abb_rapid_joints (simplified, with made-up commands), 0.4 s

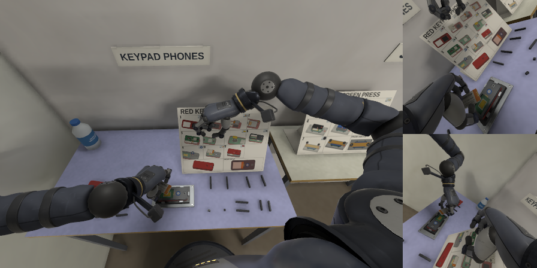R joints 65 68 -64 121 112 -52 -30, 425 -150 223, -2 26 -96, 29 93 25, 10, tips 17 30 107, 18 65 107, 7 44 74, -10 40 66, -21 39 60. L joints 72 42 -103 135 26 -60 66, 371 30 81, 4 -6 -100, -73 68 -8, 16, tips 17 -25 107, 18 -67 108, 6 -45 63, -10 -43 56, -22 -42 51. Torso joints 698. Base. Head -19 49. Camera 124 -25 608, 62 -21 -75, -32 -95 0
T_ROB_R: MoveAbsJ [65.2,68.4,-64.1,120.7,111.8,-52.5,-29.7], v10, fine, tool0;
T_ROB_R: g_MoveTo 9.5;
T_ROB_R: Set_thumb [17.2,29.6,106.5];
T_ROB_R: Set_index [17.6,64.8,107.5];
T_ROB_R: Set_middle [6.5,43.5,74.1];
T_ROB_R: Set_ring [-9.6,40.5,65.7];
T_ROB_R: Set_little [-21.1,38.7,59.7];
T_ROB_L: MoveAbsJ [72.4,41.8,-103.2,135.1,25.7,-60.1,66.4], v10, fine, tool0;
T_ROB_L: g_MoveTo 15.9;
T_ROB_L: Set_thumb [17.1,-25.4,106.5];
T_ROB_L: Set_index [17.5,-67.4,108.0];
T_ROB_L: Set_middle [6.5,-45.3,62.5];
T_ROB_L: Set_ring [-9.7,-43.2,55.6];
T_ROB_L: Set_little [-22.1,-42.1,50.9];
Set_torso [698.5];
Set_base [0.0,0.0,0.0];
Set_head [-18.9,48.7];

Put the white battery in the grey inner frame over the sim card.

T_ROB_R: MoveAbsJ [65.3,68.4,-64.1,120.7,111.8,-52.5,-29.6], v10, fine, tool0;
T_ROB_R: Set_thumb [17.1,29.6,106.5];
T_ROB_R: Set_index [17.6,64.7,107.4];
T_ROB_R: Set_middle [6.5,43.6,74.2];
T_ROB_R: Set_ring [-9.7,40.8,64.9];
T_ROB_R: Set_little [-20.8,38.7,59.7];
T_ROB_L: MoveAbsJ [62.7,35.8,-99.3,133.4,19.4,-78.1,86.9], v100, fine, tool0;
T_ROB_L: g_MoveTo 0.5;
T_ROB_L: Set_thumb [16.9,-28.7,105.0];
T_ROB_L: Set_index [17.4,-63.0,106.6];
T_ROB_L: Set_middle [6.5,-44.5,63.3];
T_ROB_L: Set_ring [-9.8,-43.4,55.5];
T_ROB_L: Set_little [-21.5,-41.3,51.5];
Set_torso [697.7];
Set_head [-18.8,48.7];
